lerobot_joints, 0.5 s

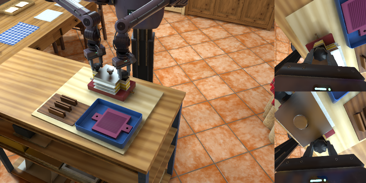R joints 119 52 -125 125 -71 8 -60, 391 -216 149, 0 0 -100, 63 -77 0, 42. L joints 118 -3 -124 91 -54 27 44, 453 -49 149, 0 0 -100, 64 -77 0, 42. Torso joints 784. Base. Camera 1584 165 1052, -74 -10 -67, -11 99 -2
{"right_j1.pos": 119.3, "right_j2.pos": 51.9, "right_j3.pos": -124.5, "right_j4.pos": 125.0, "right_j5.pos": -71.1, "right_j6.pos": 8.0, "right_j7.pos": -60.2, "right_grip.pos": 39, "left_j1.pos": 118.2, "left_j2.pos": -3.0, "left_j3.pos": -123.8, "left_j4.pos": 91.4, "left_j5.pos": -54.0, "left_j6.pos": 27.1, "left_j7.pos": 44.2, "left_grip.pos": 39, "t1.pos": 784.1, "forward.pos": 0.0, "left.pos": 0.0, "turn_left.pos": 0.0}

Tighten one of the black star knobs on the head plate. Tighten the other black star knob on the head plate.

{"right_j1.pos": 116.1, "right_j2.pos": 53.0, "right_j3.pos": -120.4, "right_j4.pos": 125.3, "right_j5.pos": -73.9, "right_j6.pos": 7.0, "right_j7.pos": 2.5, "right_grip.pos": 28, "left_j1.pos": 123.3, "left_j2.pos": -5.9, "left_j3.pos": -129.8, "left_j4.pos": 93.0, "left_j5.pos": -45.0, "left_j6.pos": 30.8, "left_j7.pos": -13.5, "left_grip.pos": 29, "t1.pos": 783.5, "forward.pos": 0.0, "left.pos": 0.1, "turn_left.pos": 0.0}
